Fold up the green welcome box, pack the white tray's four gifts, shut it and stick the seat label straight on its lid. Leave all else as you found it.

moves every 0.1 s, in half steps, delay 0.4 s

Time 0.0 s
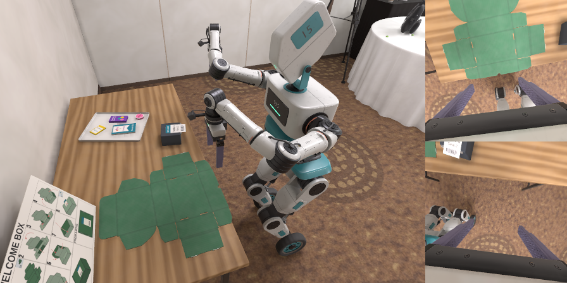C540 R504675612500600500474500596128e509633541 L503680437500600500473500596128e557638390

hold
R500494500 L500494500
R500482500e500482500 L500482500e500482500
R500466500e500464500 L500466500e500464500
R500454500e500456500 L500454500e500456500
R500448500e501454503 L500448500e499454502
R500452500e502454501 L500452500e499456502
R500460500e500460500 L500460500e500460500
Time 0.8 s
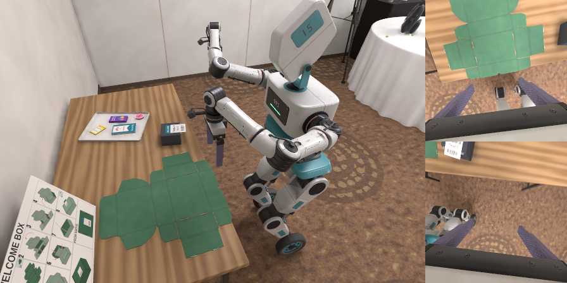C540 R504672612500600500474500596128e509631541 L503677437500600500473500596128e557636390

R500468500e498464499 L500468500e501464498
R500480500e499474497 L500482500e502472496
L500494500e501488498
hold
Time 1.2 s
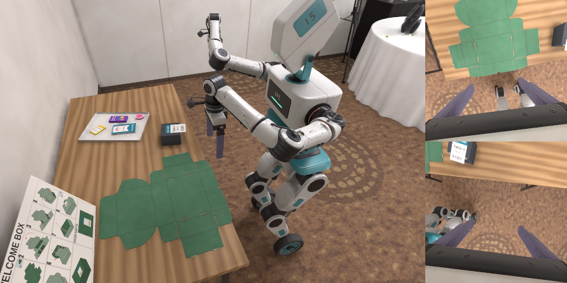C540 R504661612500600500474500596128e509621542 L503666437500600500473500596128e557626391

hold
hold
hold
R500500500 B504500501
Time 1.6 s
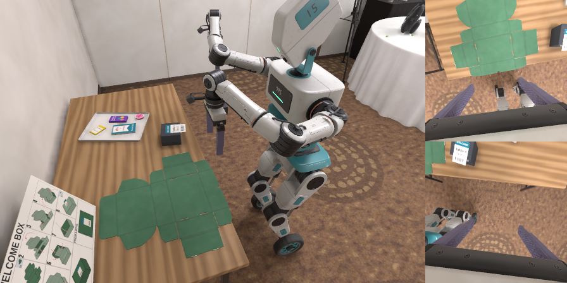C540 R504658612500600500474500596128e509615541 L503663437500600500473500596128e557620390

B515500502
B529500504
B543500507
B552500508
B556501508
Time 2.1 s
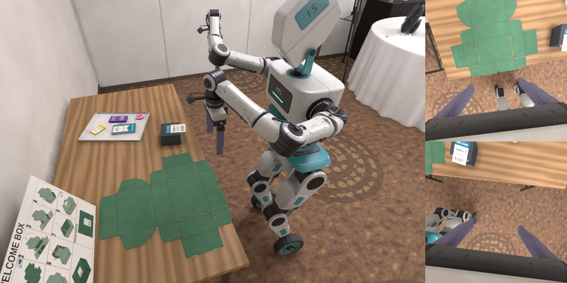C540 R504657612500600500473500596128e509615541 L503663437500600500473500596128e556621390

B554501508
B548500508
B537500506
B523500504
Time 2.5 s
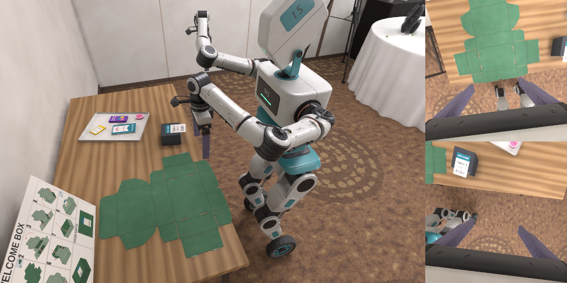C540 R485658605500600500472500596128e491615534 L487663430500600500472500596128e542620384

hold
hold
hold
hold
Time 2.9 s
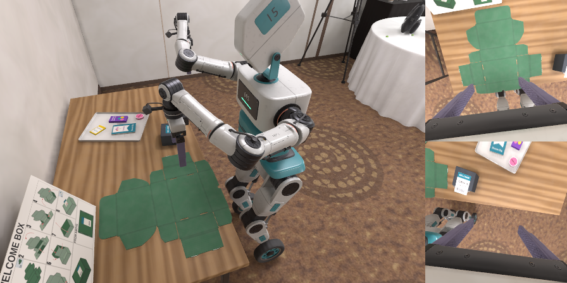C540 R461658596500600500469500595128e470615526 L468663421500600500469500595128e524621377

hold
hold
hold
hold
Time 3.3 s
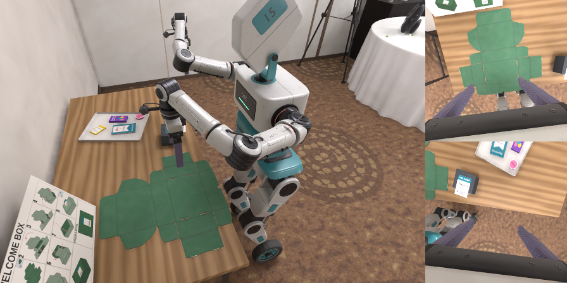C540 R460657595500600500469500595128e468615525 L467663421500600500469500595128e522620376

L500502504503500499500
L501506512505498498500
L502510523510496498500
L505514536517496497500e502504496
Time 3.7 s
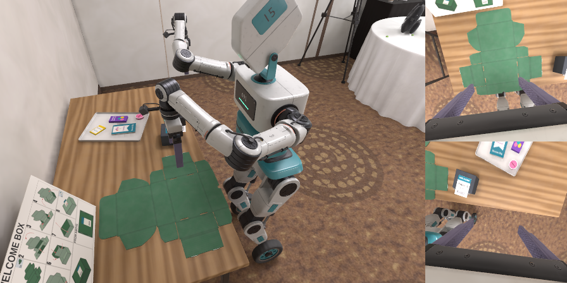C540 R460658595500600500469500595128e468615525 L467663420500600500469500595128e522620376

L507516546524494496500e506506492
L509514555529490494500e504514491
L512514568534486490500e502520492
L513510579539484488500e502520492
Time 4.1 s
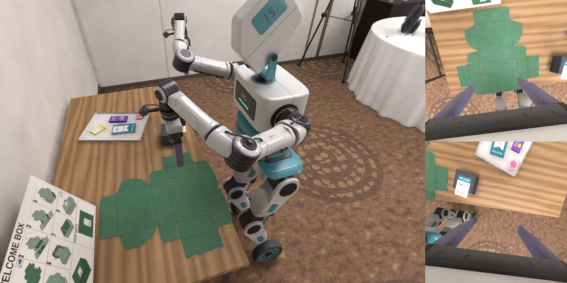C540 R460658595500600500469500595128e468615525 L467664423501600504468496595128e522622376

L514504587544480483500e504520491
L516492592550476480500e505524489
L514480595553470472500e509528486
L509468593556464467500e509530486
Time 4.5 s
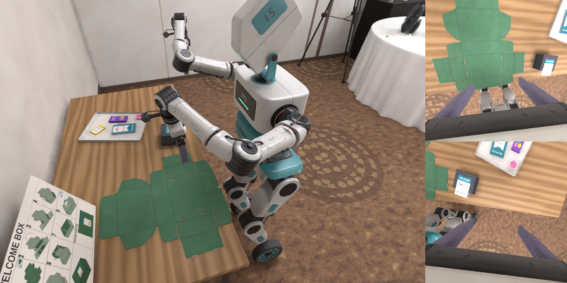C540 R460657595500600500469500595128e468615525 L469668436505596526460478589128e523624375

L500454589558460461500e512536484
L489440579563456452500e511538486
L473432565564452444500e513536486
L454430545563448437500e514538485
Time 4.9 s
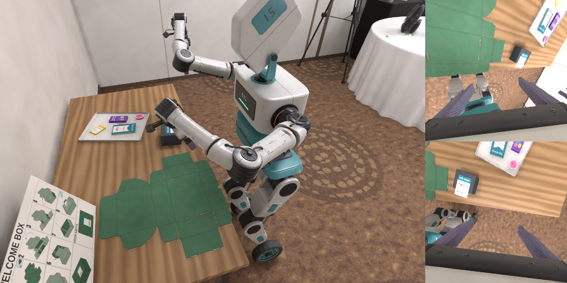C540 R459658595500600500469500595128e468615525 L472666456511579560440458568128e524629372

L434432522562446430500e519540484
L417446498562444421500e518536486
L399466476561444414500e519538487
L392490457559444415500e519536489
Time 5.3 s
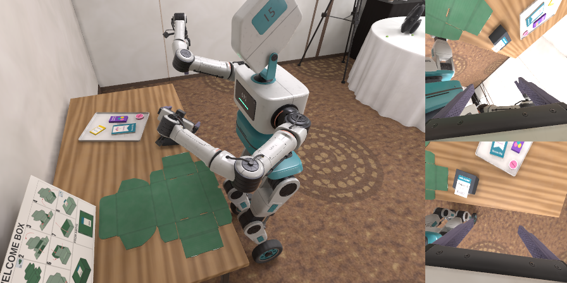C540 R459658595500600500469500595128e468615525 L470654474507541591409464523128e526637369

L396512448552444420500e518530491
L407532449543448425500e515520492
L422540454534452434500
L439546462523456442500
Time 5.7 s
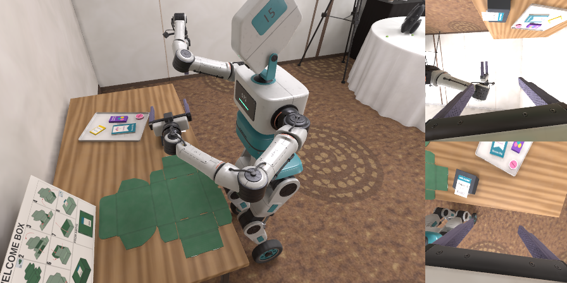C540 R460658595500600500469500595128e468615525 L452642474477500597406524477128e530644366

L454550467517458446500
L470558470512462448500e496502503
L486566473508464451500e496504503
L501576474505466449500e493502505
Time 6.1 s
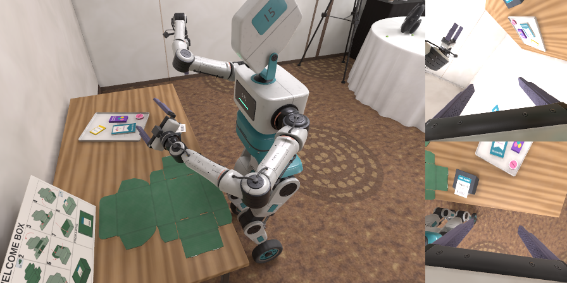C540 R459658595500600500469500595128e468615525 L431648463438495578448578465128e533649365

L515578474502468450500e493502505
L528582474500472449500e496506503
L539586465500472449500e496504505
L548588456501470447500e500502500
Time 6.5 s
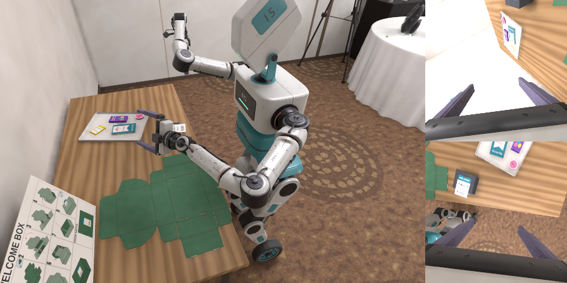C540 R459657595500600500469500595128e468615525 L424661457420517557495594465128e532649365

L554586444503466444500e504502497
L561584434504464442500e506504496
L568580428506462441500e512508493
L574572429508462442500e516506490
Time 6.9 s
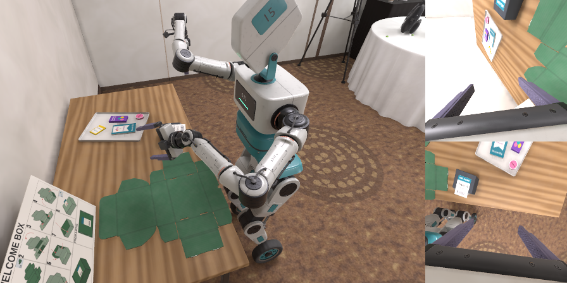C540 R459658595500600500469500595128e468615525 L430679450422548539539587470128e531650366

L578560435509464444500e515508492
L578548444509466449500e514512494
L573534455509470453500
L567524466508474460500
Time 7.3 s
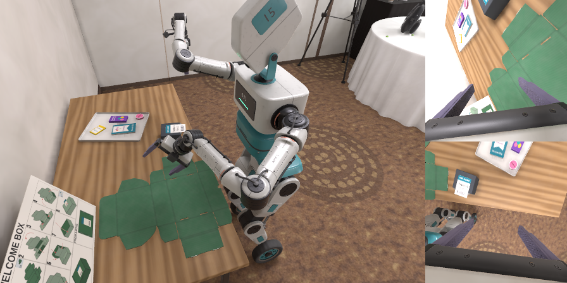C540 R459657595500600500469500595128e468615525 L444698436441578523578562490128e533651365

L560516473506480465500
L550512480505484471500
L538506485504488478500e504510500
L528504489503492484500e504510500
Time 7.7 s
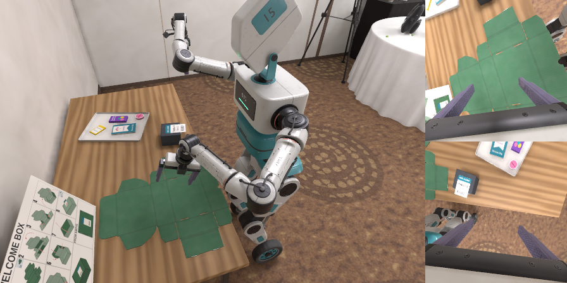C540 R459658595500600500469500595128e468615525 L461708424470594518595527516128e537653363

L518502495501496489500
hold
hold
hold
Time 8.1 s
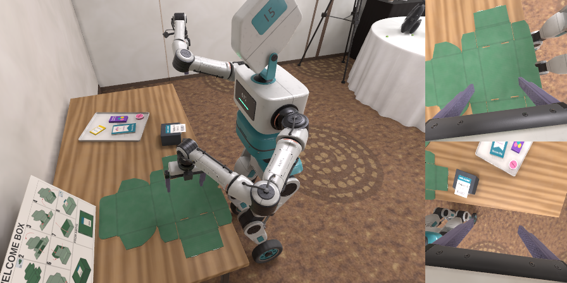C540 R459657595500600500469500595128e468615525 L472711420490598519596505529128e539654362

hold
R503502504503500499500
R505504509504498497500 L500500500
R508506515506496496500
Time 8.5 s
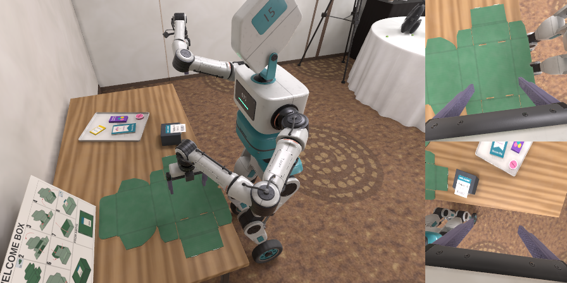C540 R460658595500600500469500595128e468615525 L475711419494598520595500531128e539654362

R511508519507496495500e494518504
R516508523511494492500e491528505
R518508531513492491500e490530506
R523508535515492487500e489534508
R526508539518490486500e489540508
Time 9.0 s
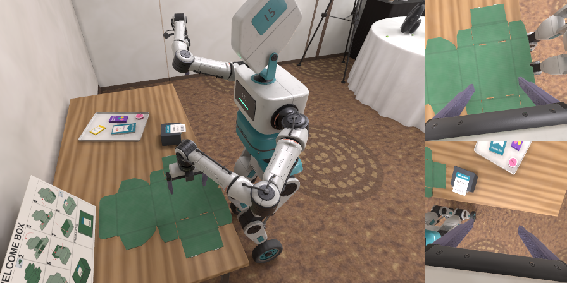C540 R461658597502600503468498595128e468616525 L475711419494598520595500531128e539654362

R528508542519488483500e491542505
R534504545521486479500e491546509
R538498549522484477500e492554507
R539492552524484474500e493558514
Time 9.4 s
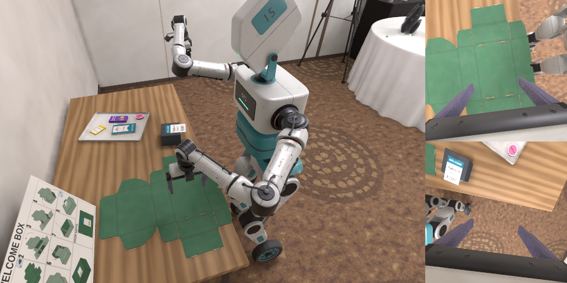C540 R465660603509599512462492592128e465623526 L475711419494598520595500531128e539654362

R541486553525482470500e496564513 Le500500500
R544478552525480466500e498568517
R544470552526480464500e502572519
R543460549527480458500e507574519
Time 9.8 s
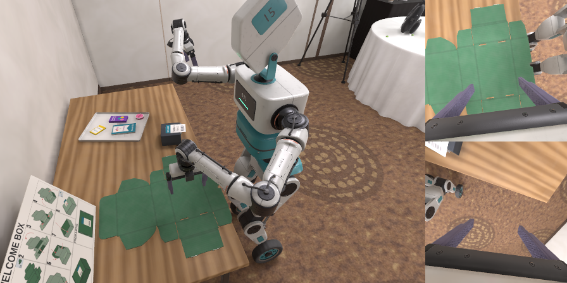C540 R472661614521593529451484585128e463633528 L475711419494598520595500531128e539654362

R540450546527478453500e511576519
R536440541527478449500e516580523
R528430534527480444500e521582526
R519422525527480440500e528582529
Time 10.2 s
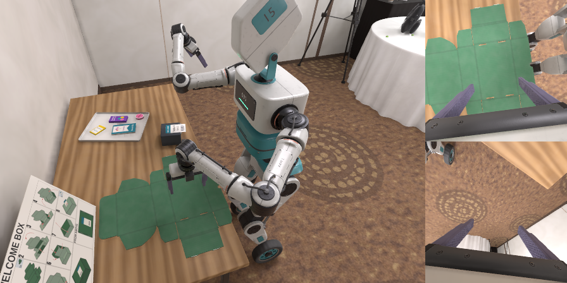C540 R482656625537578550434483574128e463648532 L475711419494598520595500531128e539654362

R511416514527480435500e535584533
R500410504527484431500e541582535
R485406490527486426500e546578538
R471406477527490424500e553576541
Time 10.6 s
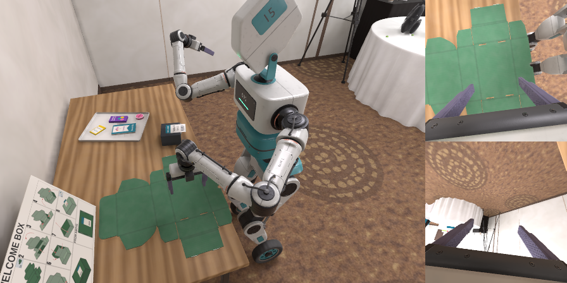C540 R489643635552548571419499559128e466665537 L475711419494598520595500531128e539654362

R456412463529492421500e560572542
R443420448530496419500e567568545
R427430434531500417500e572562548
R415444419534502416500e578554551
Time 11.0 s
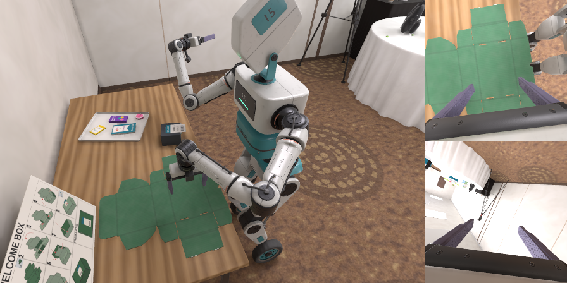C540 R489623635555503584420532551128e475683544 L475711419494598520595500531128e539654362

R406462404538506416500e582550551
R398482389542508418500e585540554
R387502370550508420500e588530558
R373528339563506419500e590520563
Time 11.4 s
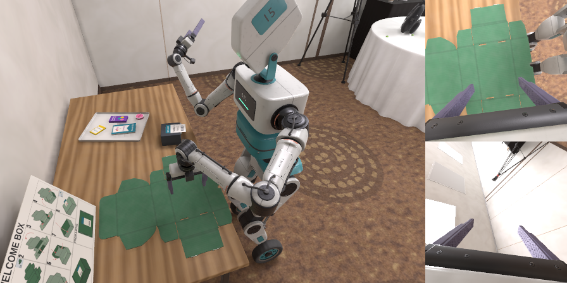C540 R476605624538454581449562559128e489698553 L475711419494598520595500531128e539654362

R344568285580494416500e584506569
R321618234589474416500e558492563
R328654220581456424500e516486541
R356660231565446434500e474486512
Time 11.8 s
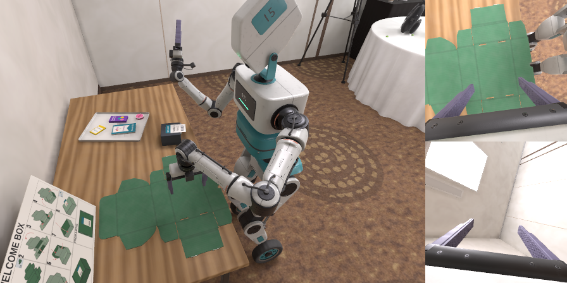C540 R453600599499419558494558581128e508707565 L475711419494598520595500531128e539654362

R391644246550444442500e447488490
R425626255541442447500e431486473
R458608260539442450500e422480463
R489594268540444457500
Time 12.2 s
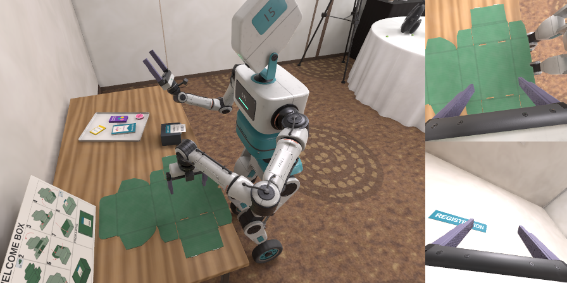C540 R417624545442419498497500600128e519707576 L475711419494598520595500531128e539654362

R518588282544446464500e421468453
R540590306547448467500e426464451
R559590331550450471500e429456455
R569590360553454477500e430450457
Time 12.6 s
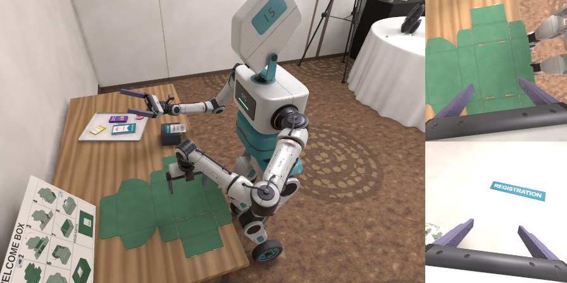C540 R400653490428455447452478585128e505704570 L475711419494598519595500531128e539654362

R572590392556458480500e435444460
R568590424557462483500e439440462
R563586452556466485500e444436464
R555584482557472487500e451436468
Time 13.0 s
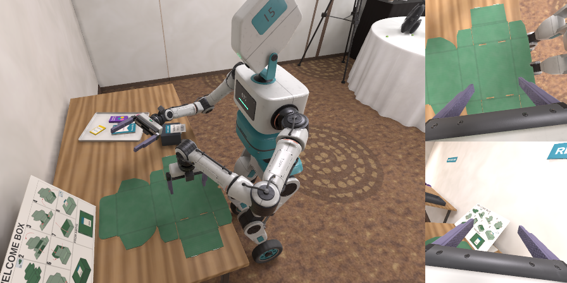C540 R408675447449496414418470550128e489696560 L475711419494598519595500531128e539654362

R546576506557476492500e457436468
R534566525556478494500e463438471
R524556543554482495500e468440474
R513546555551486496500e474440476
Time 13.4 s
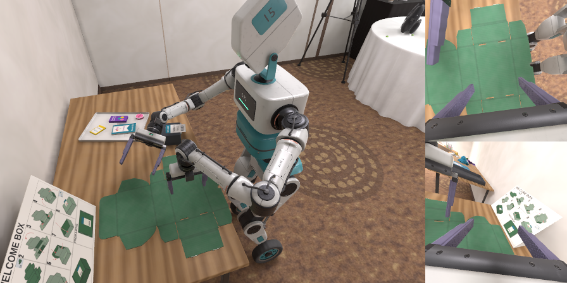C540 R423696429478539411405469510128e477684552 L475711419494598519595500531128e539654362

R505534563550490497500e478442476
R500524569547492498500e481444480
R494514573544496497500e484448481
R490504573541498498500e489454481
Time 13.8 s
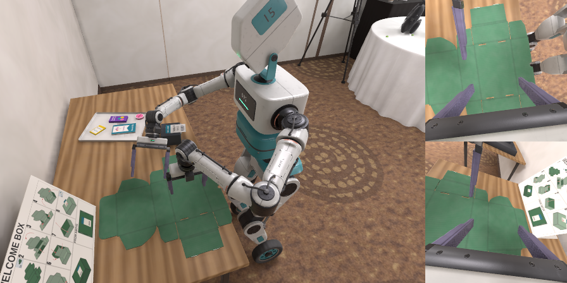C540 R431711434494574433404476483128e468671546 L475711419494598520595500531128e539654362

R489498568538498500500e492458485
R488492563533500500500e493458488
R488488558529502500500e494460490
R490486553524502501500e494470488
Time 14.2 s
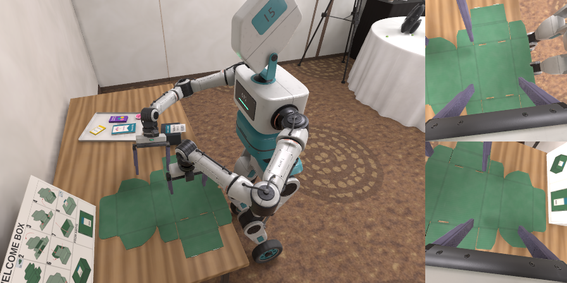C540 R431717449499593462405487470128e464659542 L475711419494598520595500531128e539654362

R492486545522502500500e498474490
R492486536518502500500e498476490
R493488528513502500500
R497490521509502500500
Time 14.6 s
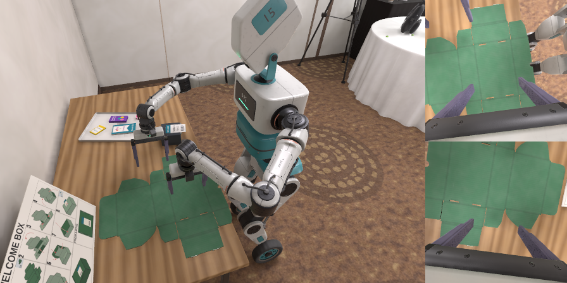C540 R429716463499599487405495468128e462650539 L475711419494598520595500531128e539654362

R497494512506500501500
hold
R500500500
hold
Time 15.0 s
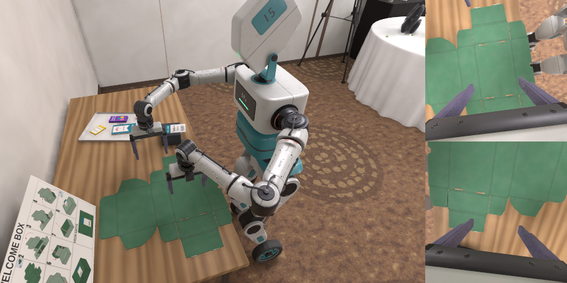C540 R427713471499600501405500469128e462645538 L475711419494598520595500531128e539654362

hold
R502526501500500500460 L502526501500500500495
R502556501500500500460 L502554501500500500488
R501580503500502500460 L502578501
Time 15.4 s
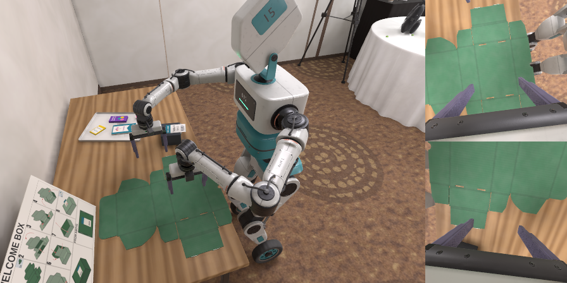C540 R427712473499600503405500469128e462645537 L475711419494598520595500531128e539654362

R503590504 L503590504500498500487
R504582502499500502460e505534498 L503582504
R500564500499500502460 L502564501
R500542500498500499460 L501542498
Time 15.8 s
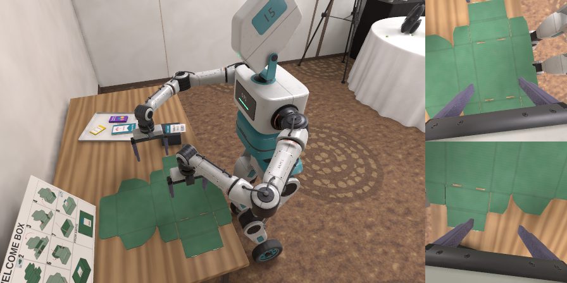C540 R427720473499600504405500469128e462648537 L475719419494598520595500531118e540657362

R501526498498500499460 L501524498
R500518500500500500460 L500516500
R500516500500500500477 L500520500
R500514500500500500500 L502526501
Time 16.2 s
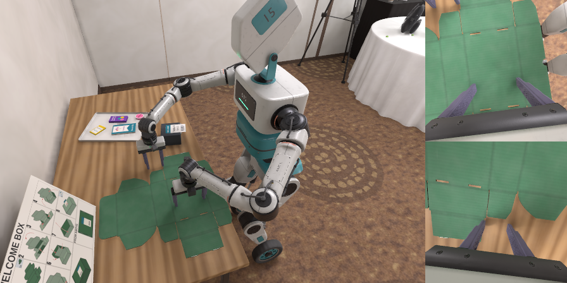C540 R427736474499600504405500470052e464656536 L476736419494598520595499531115e541664364

L502534501
hold
hold
R500512500
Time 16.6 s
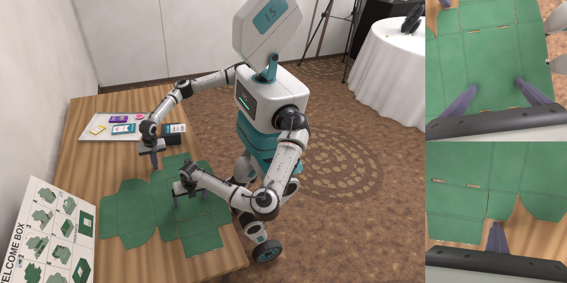C540 R428739474499600503405500470000e464658536 L475737419493598519595500531115e541665364

R501508498 L500530500
R503508488 L499530502
R509508477 L500530504
R510508469 L498530508
R507508477 L497530510
R507506477
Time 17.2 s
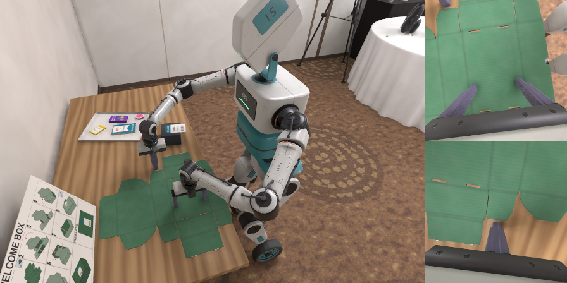C540 R428739474499600503405499470000e464658536 L475737419494598519595500531115e541665364

R507504477
R509496477
R509488477
R509480477
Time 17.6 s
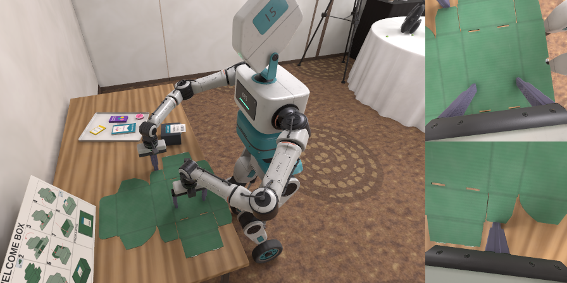C540 R428739472498600505404500471000e465658533 L475737419494598518595500532115e541665365

R509474476
R511470472
R510468469
R502464483
